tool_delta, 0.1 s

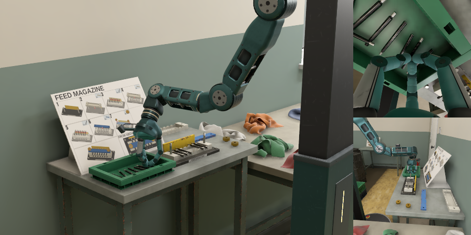R -105 678 1867, -2 100 -4, 53 5 85, 4, tips 0 -11 150, 9 5 150, -8 5 149. Base. Camera 707, 0 27 96, 100 0 0

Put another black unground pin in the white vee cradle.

R500500508500500500509t500496502i504503502m495503503 B500500500
